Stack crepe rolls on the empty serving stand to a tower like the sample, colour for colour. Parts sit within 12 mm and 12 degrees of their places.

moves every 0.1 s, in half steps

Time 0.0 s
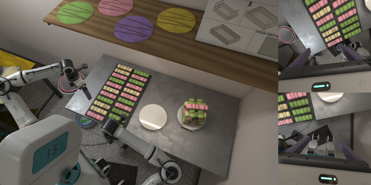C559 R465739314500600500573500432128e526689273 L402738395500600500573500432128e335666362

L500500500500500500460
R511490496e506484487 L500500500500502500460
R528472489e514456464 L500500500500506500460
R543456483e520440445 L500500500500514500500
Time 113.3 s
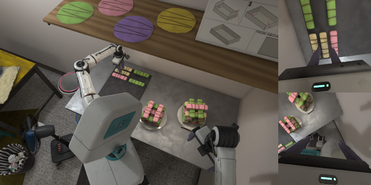C559 R559693289500600500545500411128e548653220 L456781473500600500459500409036e407704417

L502518499
L502534499500502500500
L503538500
L500532500500500500495
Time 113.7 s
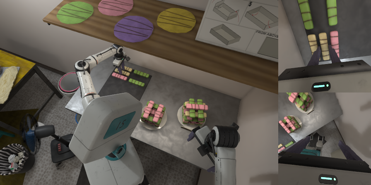C559 R559693289500600500545500411128e548653220 L456787473500600500458500409036e408705417

L500522500
L500514500
L500508500
hold
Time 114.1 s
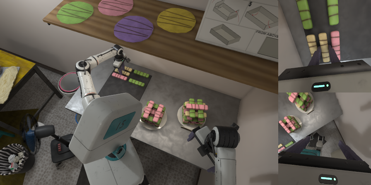C559 R559693289500600500545500411128e548653220 L456790473500600500459500409032e409705418

hold
hold
hold
L500476500
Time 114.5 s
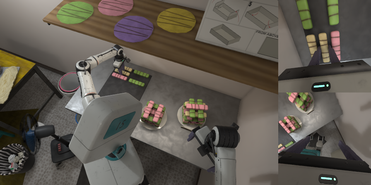C559 R559693289500600500545500411128e548653220 L456790473500600500459500409032e409705418

L503450495
L517438474
L532440451
L543448436
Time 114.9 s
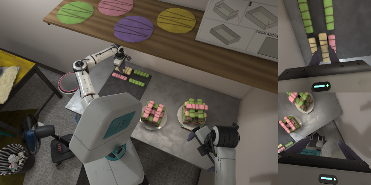C559 R559693289500600500545500411128e548653220 L459780469500600500459500409032e405703416

L549456428
L552464423
L553468421
L553468421
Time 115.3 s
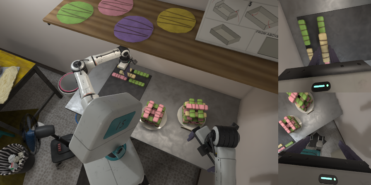C559 R559693289500600500545500411128e548653220 L471770451500600501459501409032e405702416

L553468421
L553468421
L553468421
L553468421
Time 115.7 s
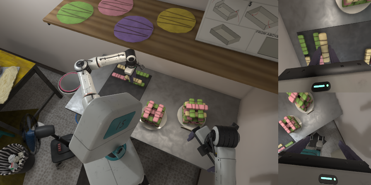C559 R559693289500600500545500411128e548653220 L482764436500600501459501409032e410704418

L553468421
L552470420e554510516
L553472421e561502515
L553478421e571504512
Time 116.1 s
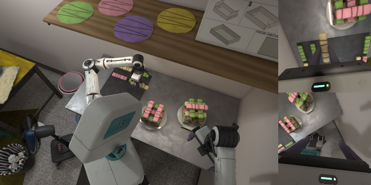C559 R559693289500600500545500411128e548653220 L495756416500600501459501409032e422706422

L554484419
L555492417
L555496417
L555498417e582500497
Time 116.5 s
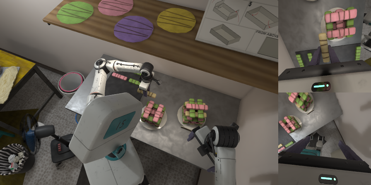C559 R559693289500600500545500411128e548653220 L507754398500600500459500409032e440708423

L553500421e578490492
L547502432e570486489
L538504443e555482489
L527506461e537490491
